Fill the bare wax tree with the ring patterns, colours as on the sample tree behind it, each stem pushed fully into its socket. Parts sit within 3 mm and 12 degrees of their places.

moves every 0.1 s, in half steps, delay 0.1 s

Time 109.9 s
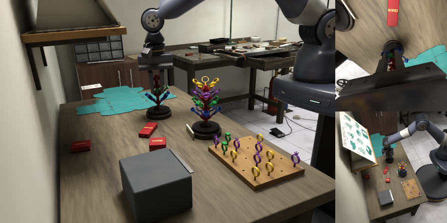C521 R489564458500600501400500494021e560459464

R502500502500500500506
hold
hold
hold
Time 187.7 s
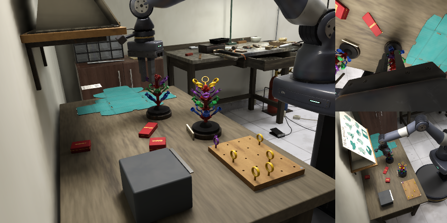C521 R482553457500600502416499554021e559460463

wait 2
R504500498
hold
R502498500498500500500
hold
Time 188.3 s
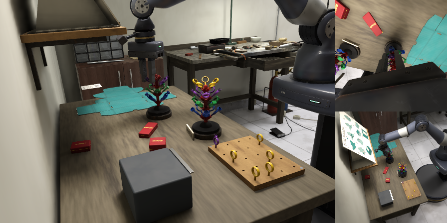C521 R482554456500600502415499553021e559459463

hold
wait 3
R506502501
R508504503
R506504505
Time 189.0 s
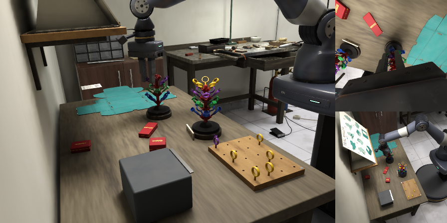C521 R483554456501600501416500554021e559459463

R503502506
R506502505
R506502505
hold
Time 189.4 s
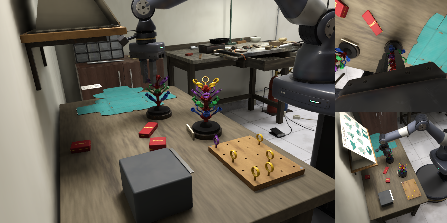C521 R483555457501600501415500553021e559459464

R502500502
hold
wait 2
R504502502
R505504507
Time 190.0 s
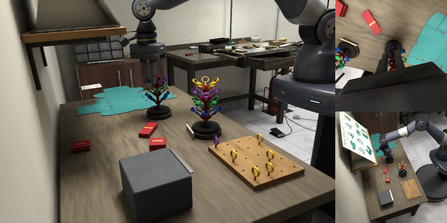C521 R484555458501600501416500553021e559459464

R505506509
R505504507
hold
R504502502
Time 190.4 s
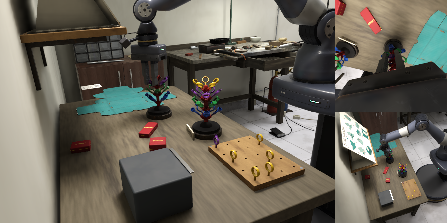C521 R484557459500600501415500553021e559459464

hold
hold
hold
R502498502500500500506
